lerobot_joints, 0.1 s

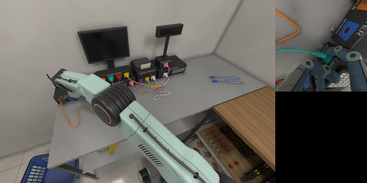R joints -34 52 45 -23 56 43, 638 370 43, 38 -1 -92, 92 0 38, 36, tips 0 28 102, 22 12 146, -22 11 146. Torso joints 153. Base. Head -21 47. Camera 57 182 603, 64 -24 -73, -35 -94 0
{"j1.pos": -34.0, "j2.pos": 52.5, "j3.pos": 45.4, "j4.pos": -22.8, "j5.pos": 55.8, "j6.pos": 42.7, "grip.pos": 26, "thumb_x.pos": 0.0, "thumb_y.pos": 28.4, "thumb_z.pos": 102.1, "index_x.pos": 22.4, "index_y.pos": 11.6, "index_z.pos": 146.3, "middle_x.pos": -22.5, "middle_y.pos": 10.7, "middle_z.pos": 146.3, "t1.pos": 153.1, "forward.pos": 0.0, "left.pos": 0.0, "turn_left.pos": 0.0, "pan.pos": -20.6, "tilt.pos": 47.0}

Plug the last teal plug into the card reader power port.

{"j1.pos": -33.9, "j2.pos": 52.6, "j3.pos": 45.1, "j4.pos": -22.7, "j5.pos": 55.9, "j6.pos": 42.6, "grip.pos": 25, "thumb_x.pos": 0.0, "thumb_y.pos": 28.3, "thumb_z.pos": 102.1, "index_x.pos": 22.2, "index_y.pos": 12.1, "index_z.pos": 146.4, "middle_x.pos": -17.5, "middle_y.pos": 15.7, "middle_z.pos": 147.3, "t1.pos": 153.1, "forward.pos": 0.0, "left.pos": 0.0, "turn_left.pos": 0.0, "pan.pos": -20.6, "tilt.pos": 47.0}
